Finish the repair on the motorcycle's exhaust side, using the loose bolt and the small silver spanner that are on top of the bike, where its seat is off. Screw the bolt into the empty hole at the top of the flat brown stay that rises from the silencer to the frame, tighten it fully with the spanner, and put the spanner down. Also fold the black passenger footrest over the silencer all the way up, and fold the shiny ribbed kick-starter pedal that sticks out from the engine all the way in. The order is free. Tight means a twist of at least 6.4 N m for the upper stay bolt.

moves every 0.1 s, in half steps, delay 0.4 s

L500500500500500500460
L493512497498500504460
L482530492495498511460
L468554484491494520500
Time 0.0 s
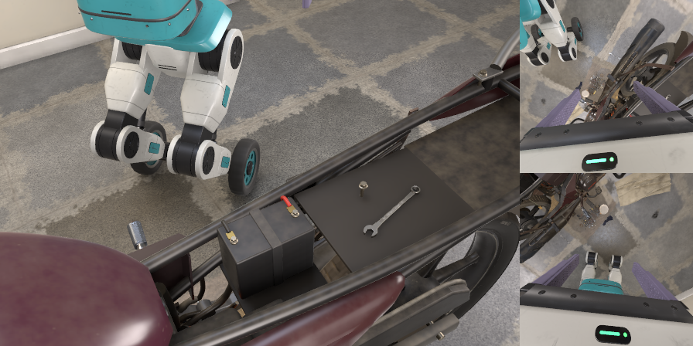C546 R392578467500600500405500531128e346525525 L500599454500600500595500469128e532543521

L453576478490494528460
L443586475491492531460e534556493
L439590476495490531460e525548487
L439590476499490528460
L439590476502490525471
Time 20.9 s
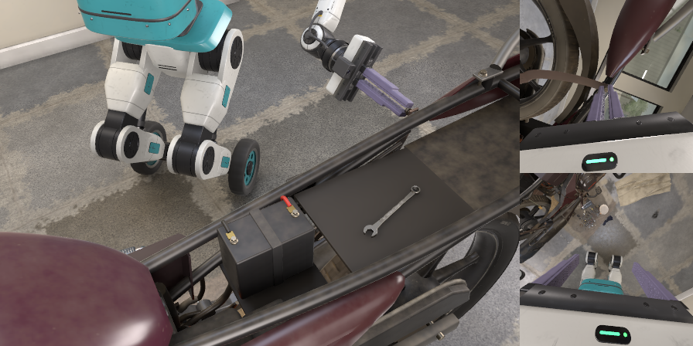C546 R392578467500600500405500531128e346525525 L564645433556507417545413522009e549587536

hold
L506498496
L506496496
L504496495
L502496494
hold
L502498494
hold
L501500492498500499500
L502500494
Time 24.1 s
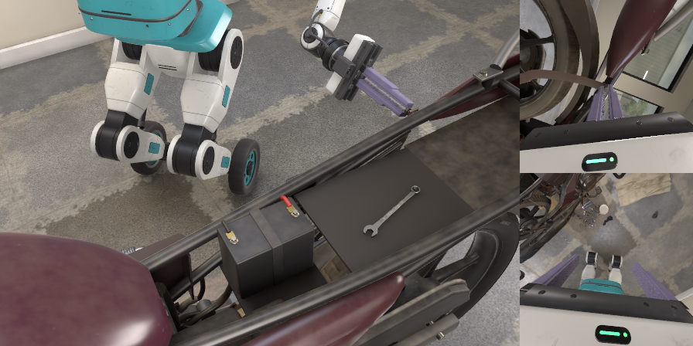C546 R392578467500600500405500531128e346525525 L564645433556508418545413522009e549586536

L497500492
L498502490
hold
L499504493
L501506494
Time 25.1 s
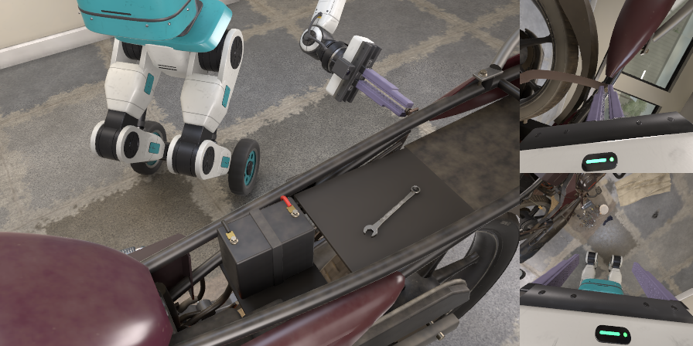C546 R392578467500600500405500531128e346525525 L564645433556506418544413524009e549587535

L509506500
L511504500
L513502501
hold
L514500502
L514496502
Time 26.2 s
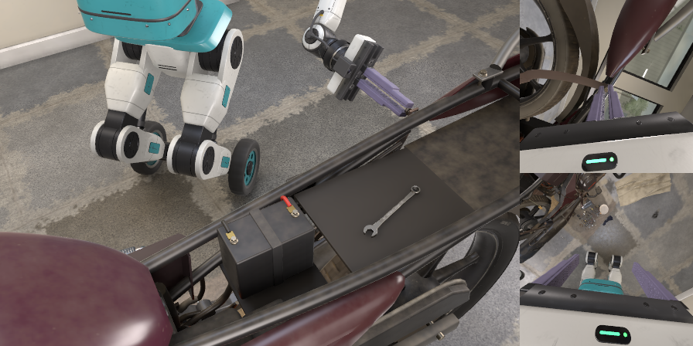C546 R392578467500600500405500531128e346525525 L564645433554508416545414522009e549586537

L510492498
L508494497496496498500
L506496496
L504498495496498500500
L502500494
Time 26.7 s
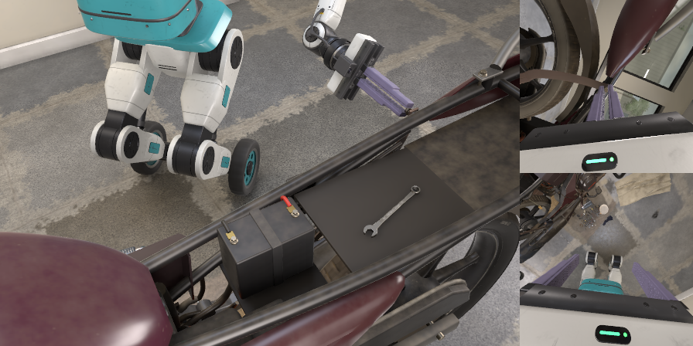C546 R392578467500600500405500531128e346525525 L564645432554509417546414521009e548586537

hold
L501502492
hold
L501500494500500500500
L499500493
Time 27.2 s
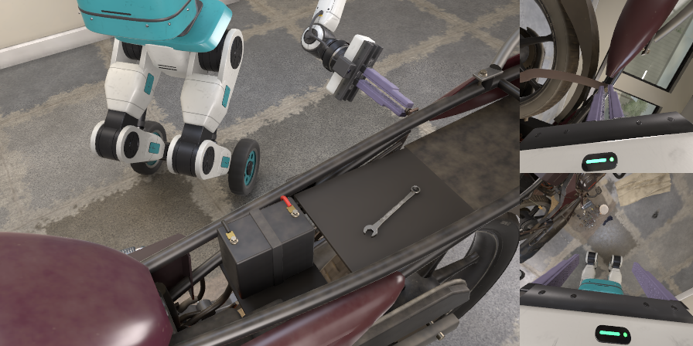C546 R392578467500600500405500531128e346525525 L564645432556507417546414523009e549587536

L497502492
hold
L495502491
L492504488
L492506488
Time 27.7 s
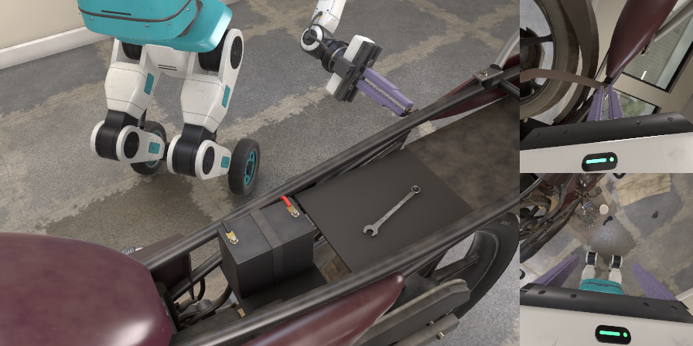C546 R392578467500600500405500531128e346525525 L564645432556507418545414524009e549587535

L490506489
L488508488
L487510486
L488510486
L491508490
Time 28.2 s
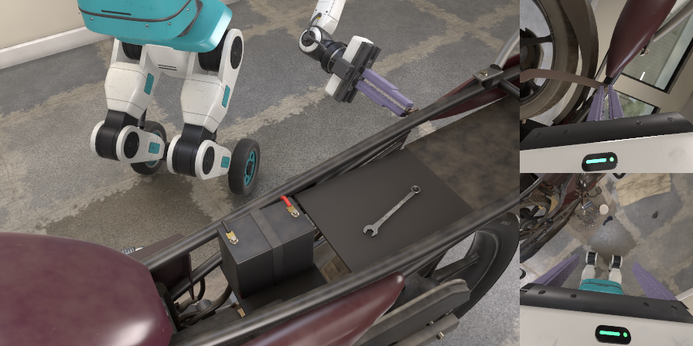C546 R392578467500600500405500531128e346525525 L564645432557506418544414525009e549587534

L495506491504506502500
L497502492
L501500494503504499500
L502498494
hold
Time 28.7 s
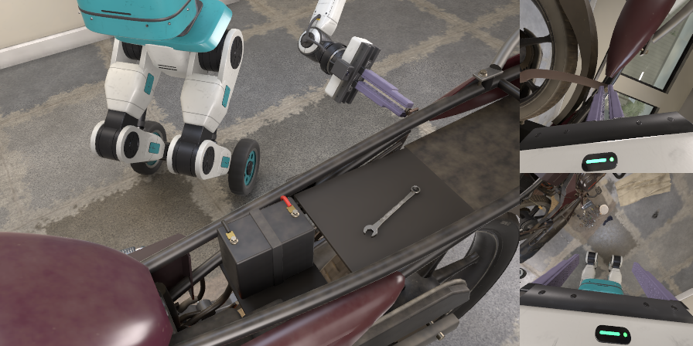C546 R392578467500600500405500531128e346525525 L564645432558505419544414525009e549588534

L504496495
hold
hold
L504498495
L504500495
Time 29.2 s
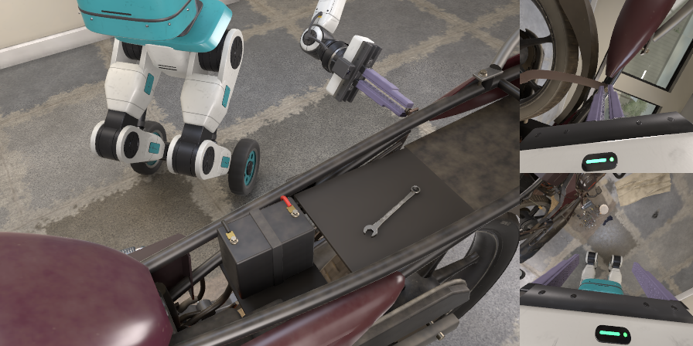C546 R392578467500600500405500531128e346525525 L564645432556507418544413523009e549587535

hold
L504502495
L506506496
hold
L508508497
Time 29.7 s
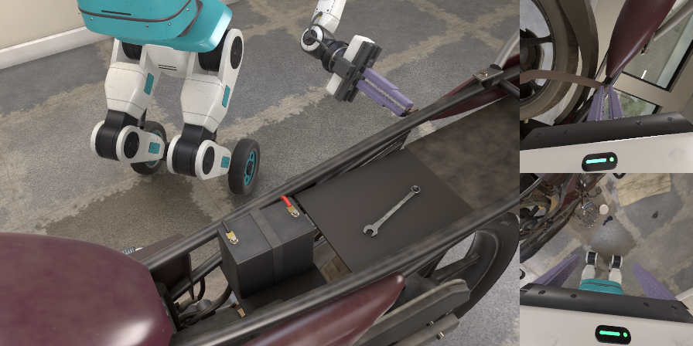C546 R392578467500600500405500531128e346525525 L564645432556507417544413523009e549587535

L510512498
L510514498
L513516501
hold
L513512501506498501500
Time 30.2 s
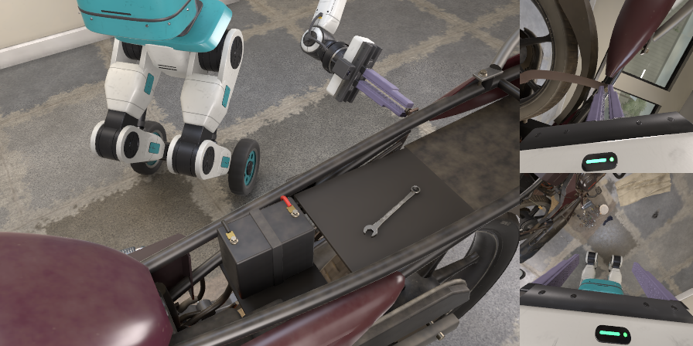C546 R392578467500600500405500531128e346525525 L564645432556505417544413524009e549587535

L511510500
L509506500
L505502498
L503500497
hold
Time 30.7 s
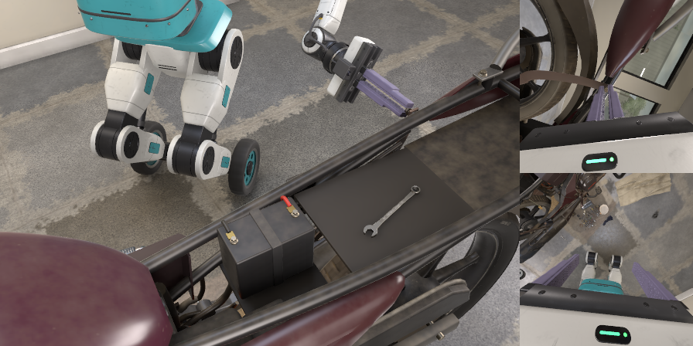C546 R392578467500600500405500531128e346525525 L564645432555505417543413523009e549587534

L502498494
hold
hold
hold
L504498495
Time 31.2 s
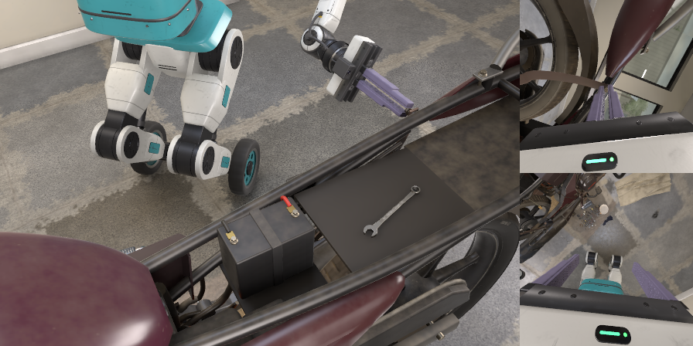C546 R392578467500600500405500531128e346525525 L564645432556507417544413522009e549587535

L506498496
hold
L508496497
L512496498
hold
L513494501
L516492503
L519490502
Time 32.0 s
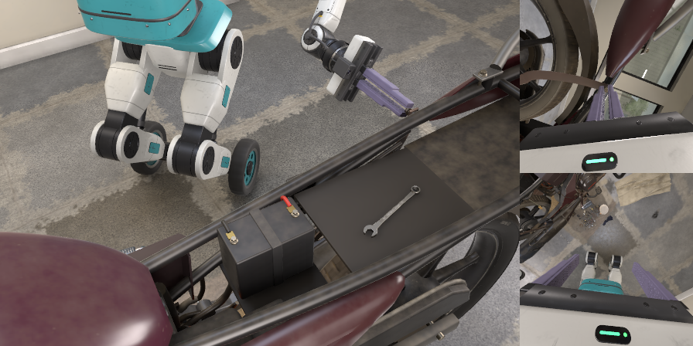C546 R392578467500600500405500531128e346525525 L564645432556507417544413522009e549586535

hold
hold
L515492500
L512494498496494498500
L510496498
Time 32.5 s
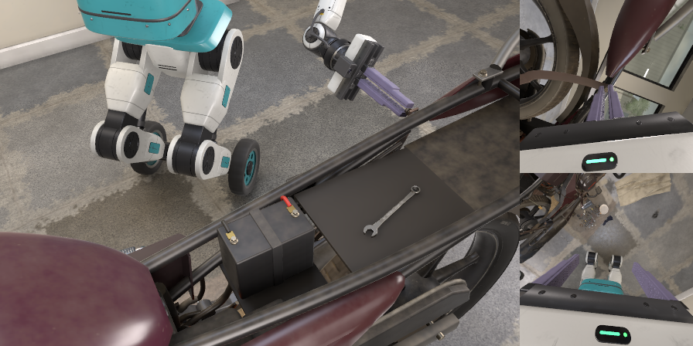C546 R392578467500600500405500531128e346525525 L564645432554509416545413520009e549585537

L506498496496496498500
L504500495
L502502494
L501502494499500502500
hold
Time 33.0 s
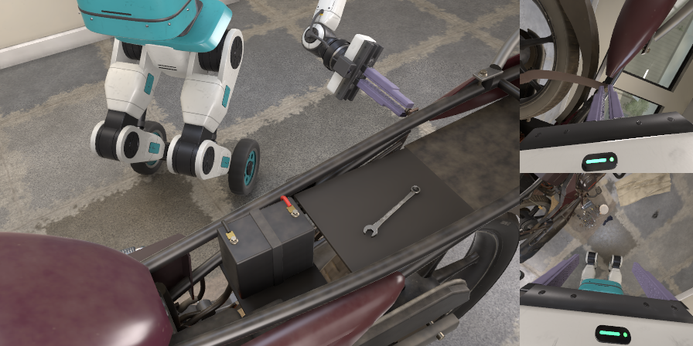C546 R392578467500600500405500531128e346525525 L564645432555508417545413521009e549586536

L501502494500500500500
L501500494
hold
L502498494
L501496494
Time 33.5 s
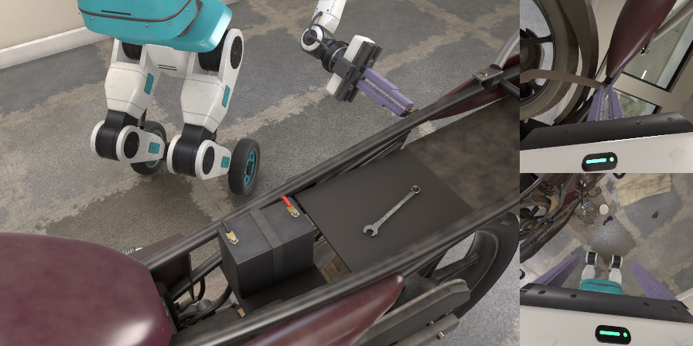C546 R392578467500600500405500531128e346525525 L564645432556507418545414523009e549587535

L501494494
L501492492
L499490493
L499486493
L498484490
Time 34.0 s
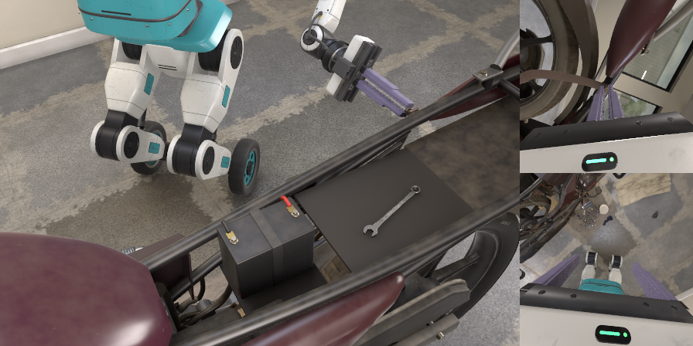C546 R392578467500600500405500531128e346525525 L564645432556507418545413523009e549586535

L496482489
L496480489
L496482489
L498486490
L498490490
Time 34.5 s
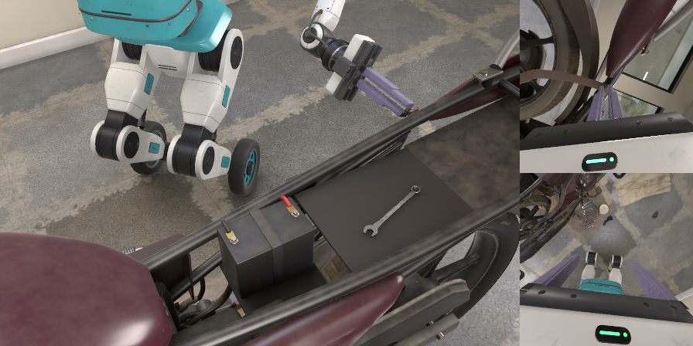C546 R392578467500600500405500531128e346525525 L564645432557509418545413522009e549586536

L500494491
L501498492496502500500
L501500492496502500500
L501502492
L502502494
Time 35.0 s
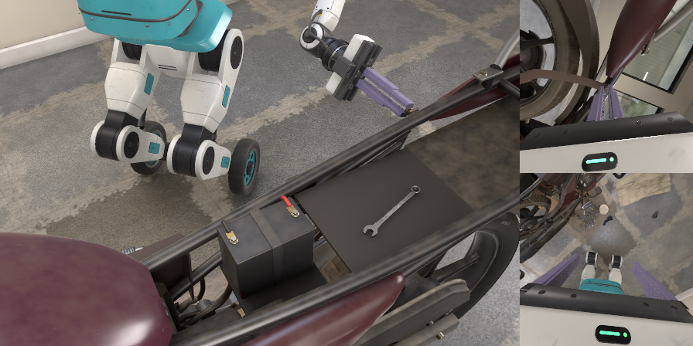C546 R392578467500600500405500531128e346525525 L564645432557509418545413522009e549586535

hold
hold
L501500492
L499502493
hold
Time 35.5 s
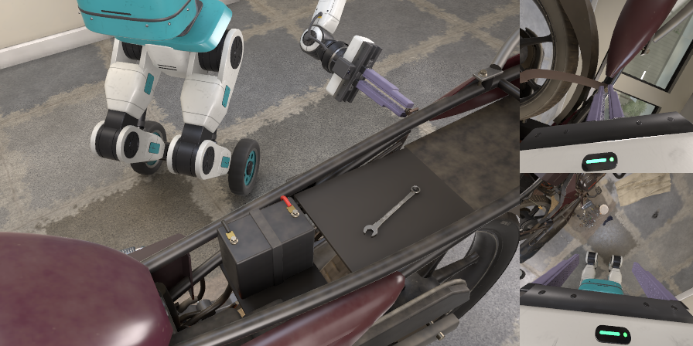C546 R392578467500600500405500531128e346525525 L564645432556507418545414524009e549587534

L497500492
L496500489
L492502488
L490502487
L488502486
L487504486
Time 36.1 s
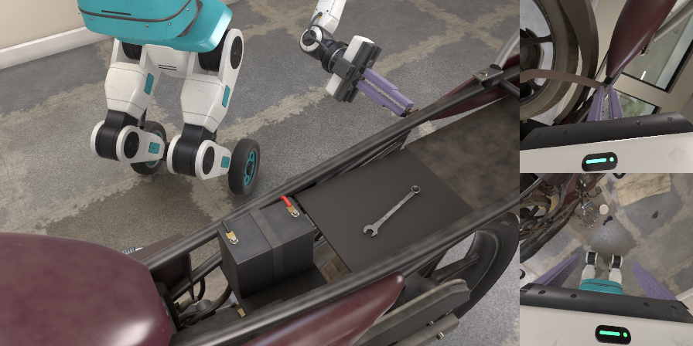C546 R392578467500600500405500531128e346525525 L564645432557507418545414524009e549587534

L485506485
L487504486
L488504488
L491502490
L495500491502506501500
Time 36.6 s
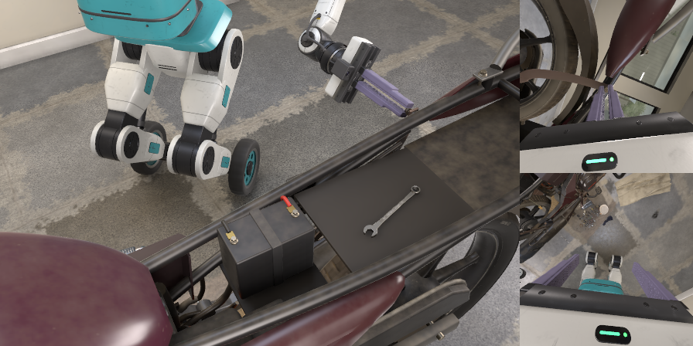C546 R392578467500600500405500531128e346525525 L564645432558506419544414525009e549587533

L499500493503506499500
hold
hold
L500500500500500500500
hold
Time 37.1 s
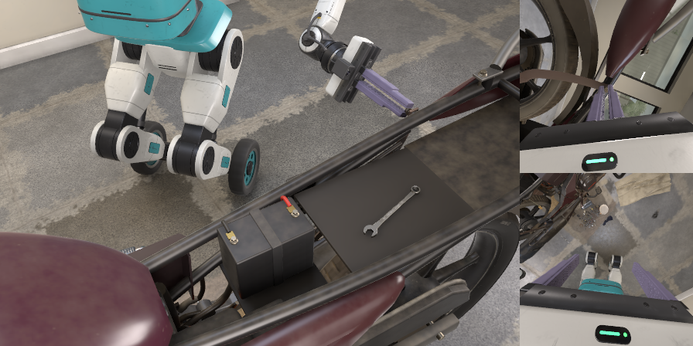C546 R392578467500600500405500531128e346525525 L564645432557507418544414524009e549587534

hold
hold
L500500500500500500510
L500500500500500500508
hold
hold
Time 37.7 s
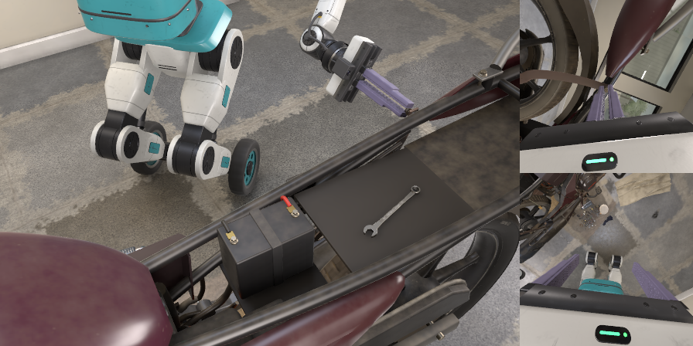C546 R392578467500600500405500531128e346525525 L564645432557507418544413523009e549586534

L501500498493502510500
L500500496474508539500
L500498496457512564500
L499498497448512575500
L500500500447510577500
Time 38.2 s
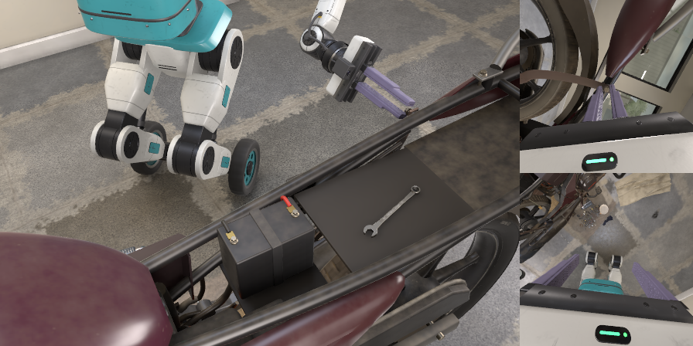C546 R392578467500600500405500531128e346525525 L564645432556507418545414524017e549586534

L499502502451506579500
L499500502459502569500
L498500499476500540500
hold
hold
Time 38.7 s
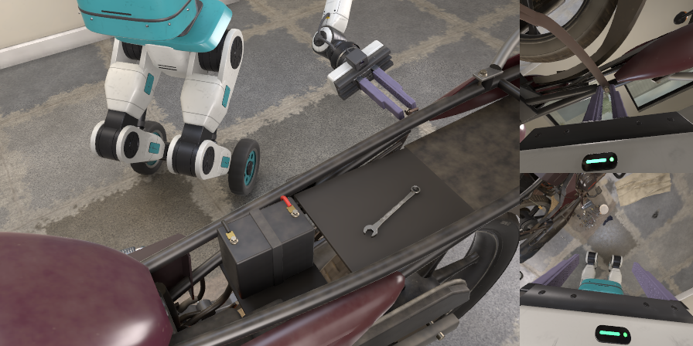C546 R392578467500600500405500531128e346525525 L564645431546502411585471543017e548591543

hold
L501500503502500501483
L502500505505500493500
L502500505522498459500
L500500500540500422500e509478474
L501500498548500405500
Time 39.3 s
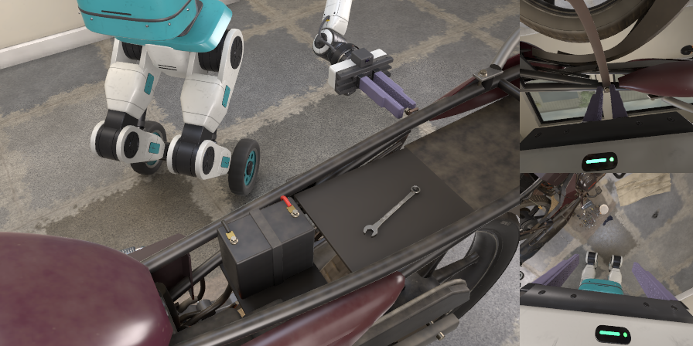C546 R392578467500600500405500531128e346525525 L564645432545500411589500545017e547596546

L501500498549500401500
L501500498551500402500
L503500499551500402500
L503498499551500402500
L503498499549500401500
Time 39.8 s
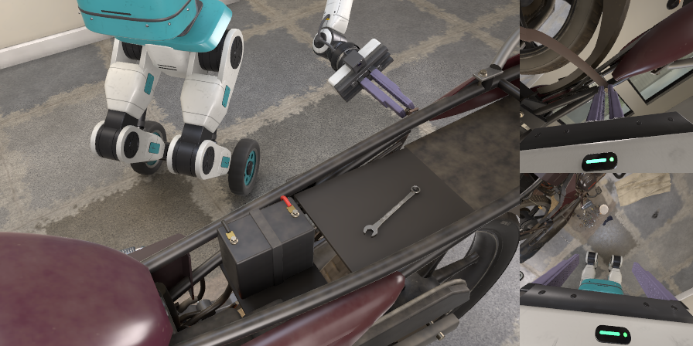C546 R392578467500600500405500531128e346525525 L564645432546500411571439536009e548591542

L503498499550500400500
L503498499550500400500e501484478
L503496499549500401500
L503496499549500401500
L503496499549502401500
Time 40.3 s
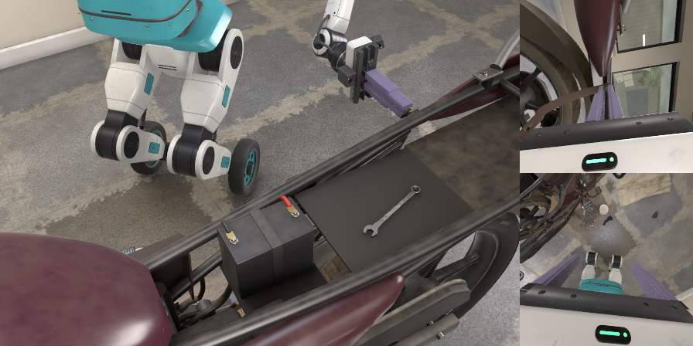C546 R392578467500600500405500531128e346525525 L564645432546501411489401493009e549583532

L501496498549502401500
L501496498549500401500
L501496498549500401500e498494484
L501496498550502400500
L501496498550502400500
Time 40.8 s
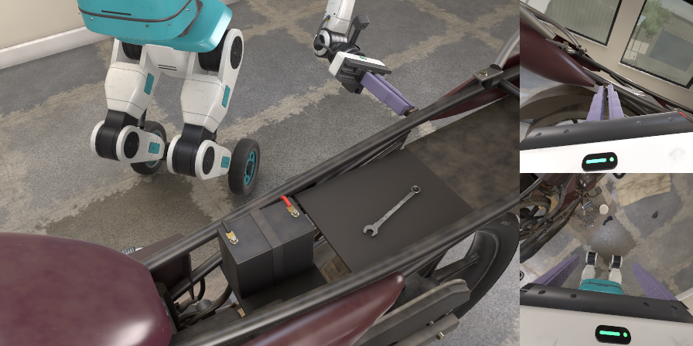C546 R392578467500600500405500531128e346525525 L564646432545501411418462458009e549579526

L499496497549502401500
L499496497546502409510
L499496497529502443508
hold
hold
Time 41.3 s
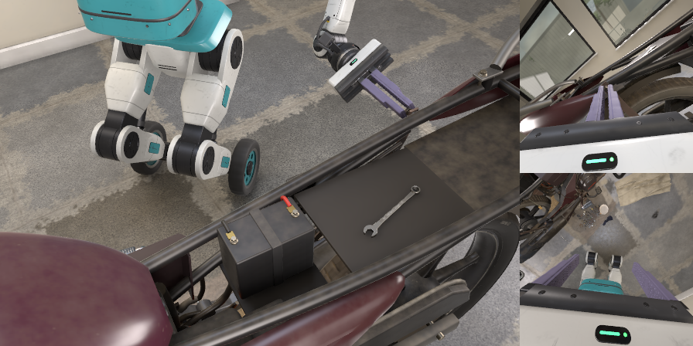C546 R392578467500600500405500531128e346525525 L565646432546501411429561464009e548577521

L499496497498500499500
L500500500500500500500
L500502500497500507500
L499502502480500541500e502506512
L499502502460500578500
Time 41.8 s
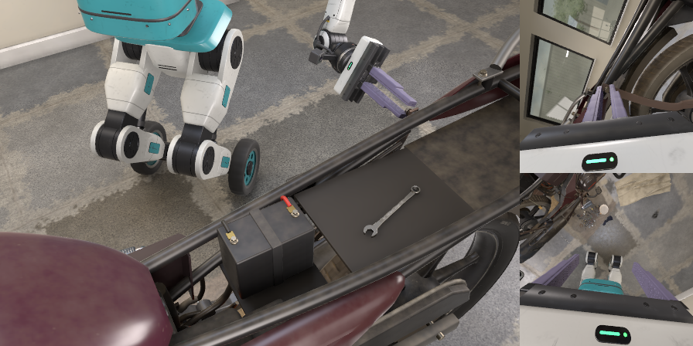C546 R392578467500600500405500531128e346525525 L564645432546500411455587477017e547576518

L499500502450500596500
L499500502449500598500
L500500500451500599500
L500500500450500600500e502510525
L500500500448500600500
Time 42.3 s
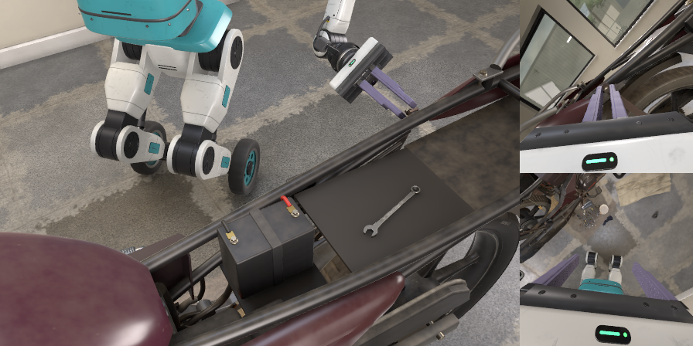C546 R392578467500600500405500531128e346525525 L564645432546500411427557462017e548577520

L500500500449498598500
L500500500451498599500
L500500500451500599500
L499500502449500598500e501514527
L500500500449500598500
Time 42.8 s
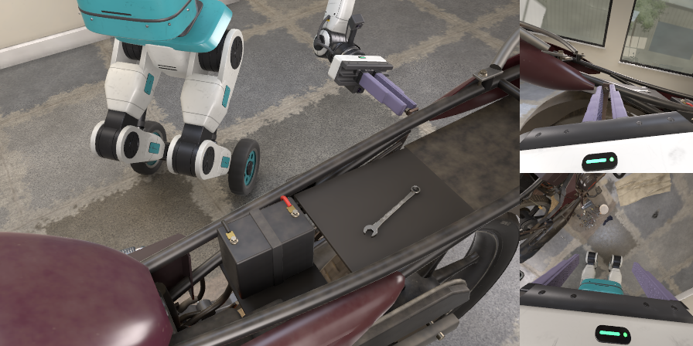C546 R392578467500600500405500531128e346525525 L564645432545500411420457459017e548579525

L500500500449500598500
L500502500451500599500e499520532
L500500500451500599500
L500500500450500600500
L500500500450500600500
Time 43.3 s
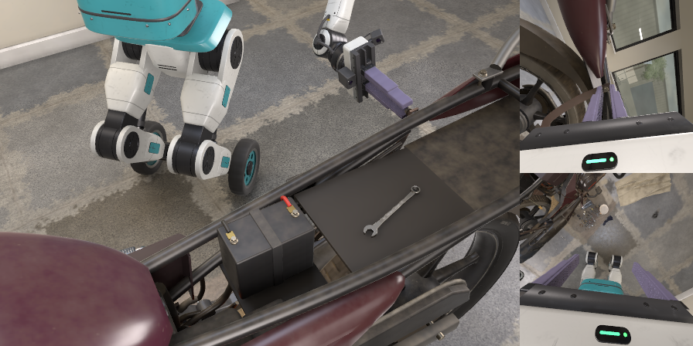C546 R392578467500600500405500531128e346525525 L564645432546500411493400496017e549583531

L500500500449500598500
Re499500502 L500500500449500598500e491536540
L500500500454500591500
L499500502471500557500
L499502502491500520500
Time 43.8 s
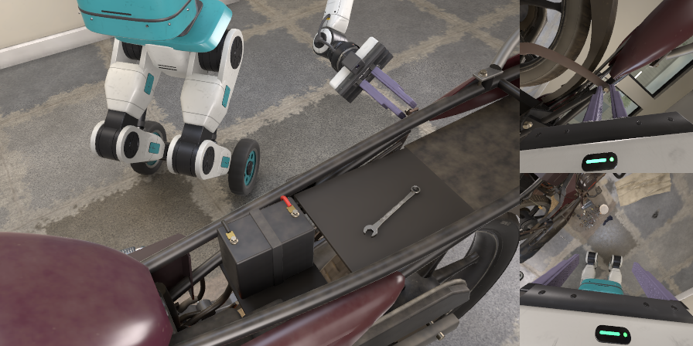C546 R392578467500600500405500531128e346525525 L564645432546501411568435534017e548589540

hold
hold
L500500500500500500483
hold
hold
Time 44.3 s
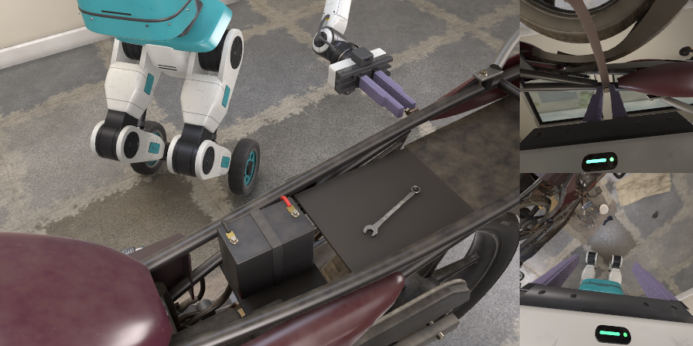C546 R392578467500600500405500531128e346525525 L564645432546501411589500546017e546595547

hold
L499498497503500493500
L501498498520500459500
L501498498540502422500
L501498498550502404500
L501498498550500400500
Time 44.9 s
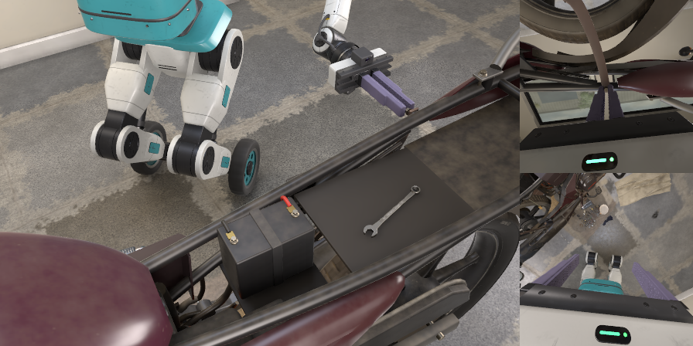C546 R392578467500600500405500531128e346525525 L564645432546501411589500546009e546595547

L501498498550500400500
L501498498549500401500
L501498498549502401500e502480470
L501498498549502401500
L501498498549500401500
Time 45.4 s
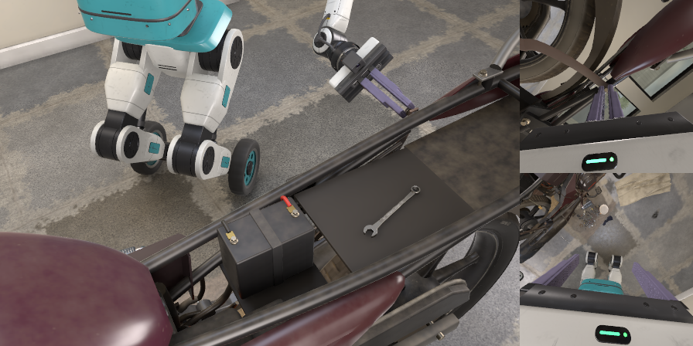C546 R392578467500600500405500531128e346525525 L564645432546501411565431533009e548588539

L501498498550500400500
L501498498552500400500
L501498498549500401500e500488485
L501498498549502401500
L501496498549502401500
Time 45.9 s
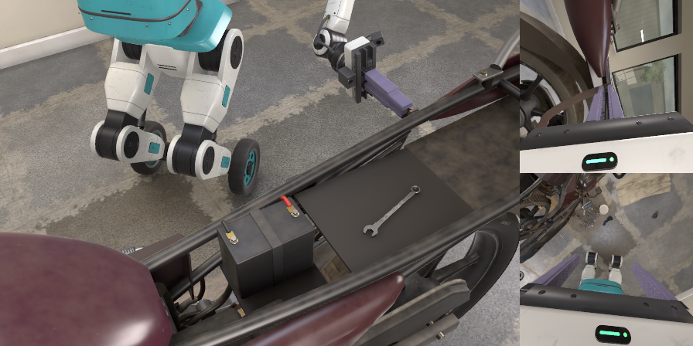C546 R392578467500600500405500531128e346525525 L564645432546501411480403489009e549582531

L501496498551500402500
L501496498549500401500
L501496498550502400500
L501496498550502400500
L501496498549502401500
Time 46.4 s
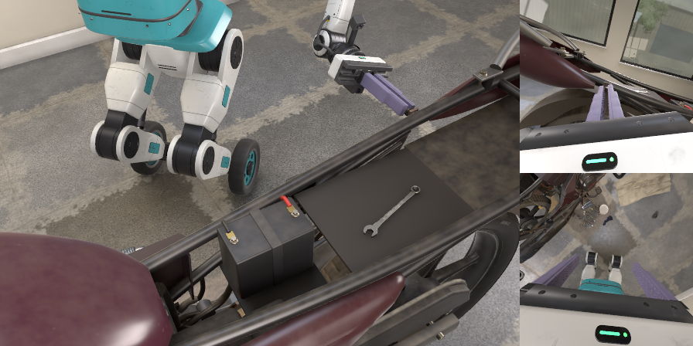C546 R392578467500600500405500531128e346525525 L564646432546501411415472456009e548579525

L501496498546502409510e498496490
L501496498529500443508
hold
L501498498502500496500
hold
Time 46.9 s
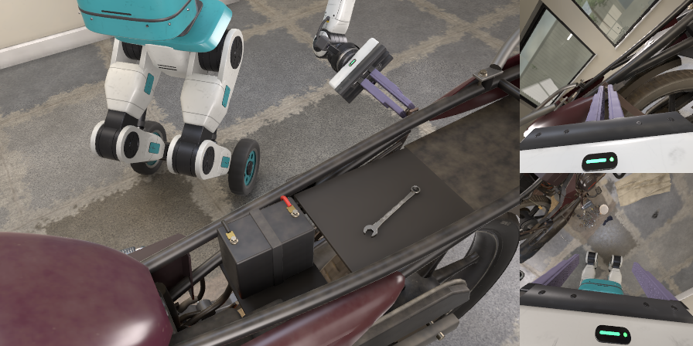C546 R392578467500600500405500531128e346525525 L564646432546501411435569467009e548576519

hold
L499502502496502509500
L499500502477500542500
L500500500460500578500
L500500500451500594500
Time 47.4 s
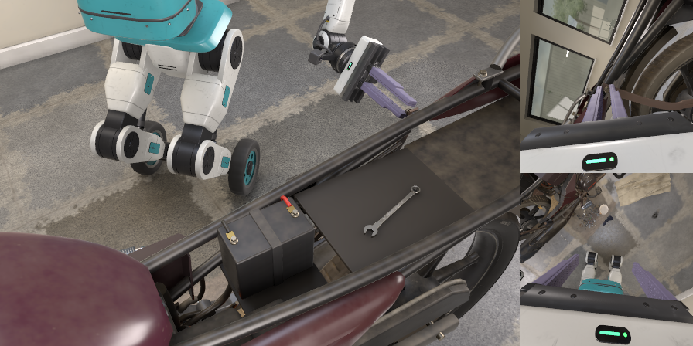C546 R392578467500600500405500531128e346525525 L565645432546501411456587478017e548576519

L502500501449498598500
L500500500450500600500e502510520
L498500499451500599500
L500500500449500598500
L500500500449500598500e503514523
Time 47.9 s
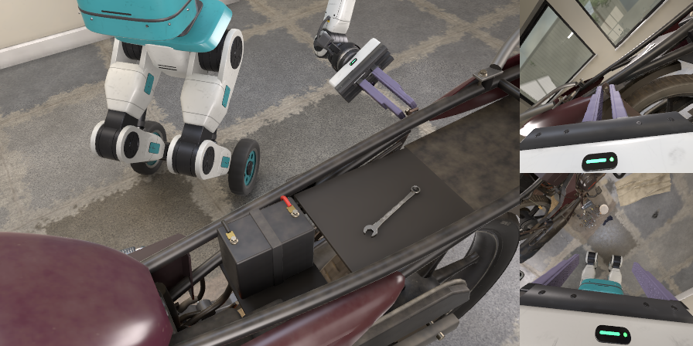C546 R392578467500600500405500531128e346525525 L564645432545500411422548460017e548577521

L500500500449498598500
L500500500450500600500
L500502500450500600500
L500500500451500599500
L500500500449500598500e500520530
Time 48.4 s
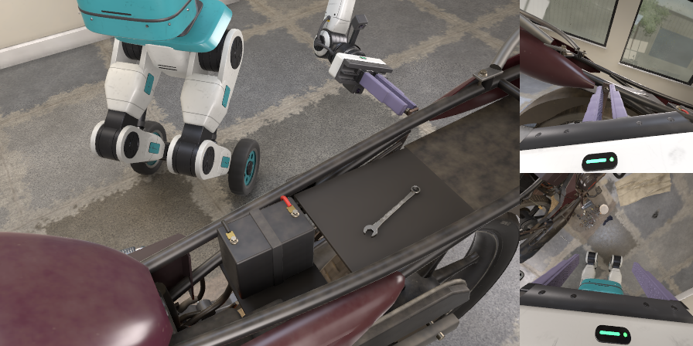C546 R392578467500600500405500531128e346525525 L564645432545500411424448461017e549580526

L500500500449498598500
L500500500451500599500
L500500500451500599500
L499500502449500598500
L498500499449500598500
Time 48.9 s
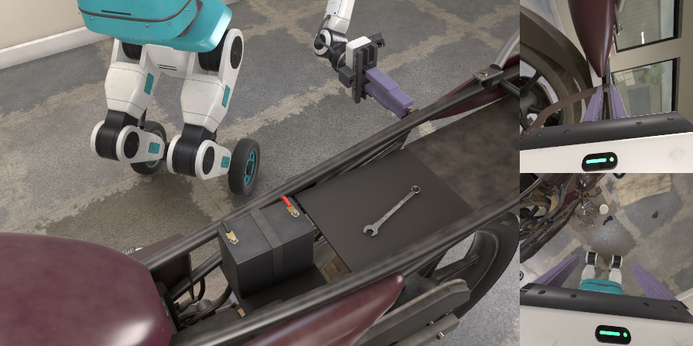C546 R392578467500600500405500531128e346525525 L564645432545500411503400501017e549584533

Re500498500 L500500500451500599500e493534543
L500500500453500593500
L500500500471500557500
L500502500491500520500
hold
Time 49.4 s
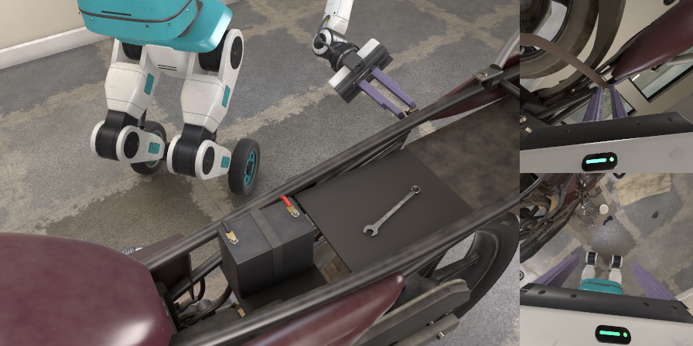C546 R392578467500600500405500531128e346525525 L564645432546500411578452540017e548590541

hold
L500498500501502498483
hold
L500500500500500500500
hold
